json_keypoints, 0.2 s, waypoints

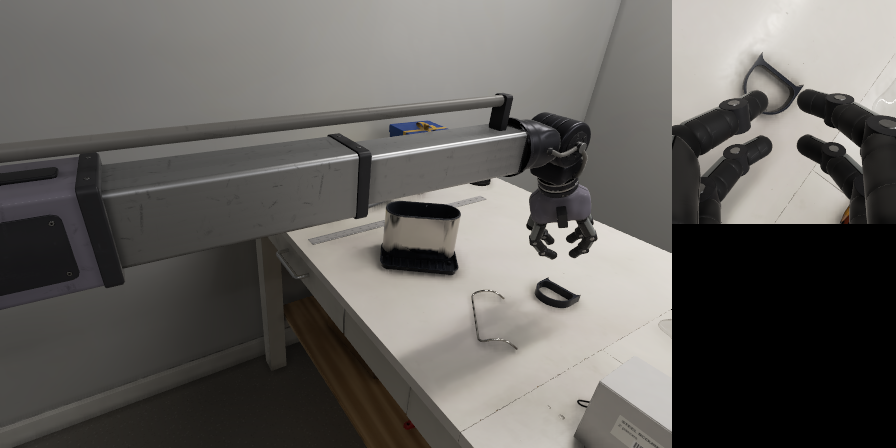R 20 -1057 1000, 0 -45 -89, -72 -62 32, 19, tips 18 -18 147, 18 17 147, -18 17 147, -18 -17 147. Camera -348 -359 1394, 77 -43 -48, -48 -88 2
{"arm": {"points": [20.2, -1002.8, 1106.8, 33.8, -1045.3, 993.7, 5.8, -1069.5, 1006.2], "thumb": [18.4, -17.9, 147.1], "index": [18.4, 17.1, 146.7], "middle": [-18.4, 17.1, 146.7], "ring": [-18.4, -17.2, 146.7]}}

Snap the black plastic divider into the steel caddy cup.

{"arm": {"points": [20.9, -1035.4, 1100.7, 30.2, -1061.2, 982.2, 11.3, -1094.0, 994.5], "index": [18.4, 17.4, 146.8], "middle": [-18.4, 17.4, 146.8], "ring": [-18.4, -17.5, 146.8]}}
